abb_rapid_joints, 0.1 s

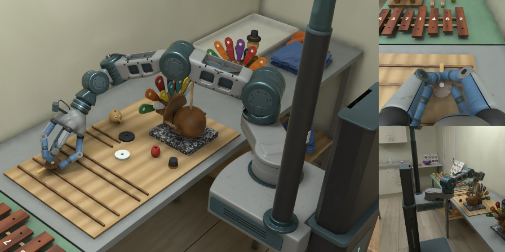R joints 37 -60 72 47 -51 27 104, 627 343 68, -3 73 -68, 72 -46 -52, 29, tips 0 -7 157, 13 0 157, 0 41 157, -42 0 157. Torso joints 585. Base. Camera -515 1151 1114, 51 -66 -56, -76 -64 6
MoveAbsJ [36.9,-60.0,72.3,47.2,-50.5,27.4,104.3], vmax, fine, tool0;
g_MoveTo 28.5;
Set_thumb [0.0,-6.9,157.0];
Set_index [13.5,0.0,157.2];
Set_middle [0.0,40.7,157.4];
Set_ring [-41.6,0.0,157.3];
Set_torso [584.8];
Set_base [0.0,0.0,0.0];

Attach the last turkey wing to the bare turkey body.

MoveAbsJ [41.9,-65.2,66.2,49.2,-51.3,30.8,108.0], vmax, fine, tool0;
g_MoveTo 13.5;
Set_thumb [0.0,-3.8,155.4];
Set_index [9.0,0.0,154.6];
Set_middle [0.0,36.6,156.8];
Set_ring [-37.5,0.0,156.7];
Set_torso [587.7];
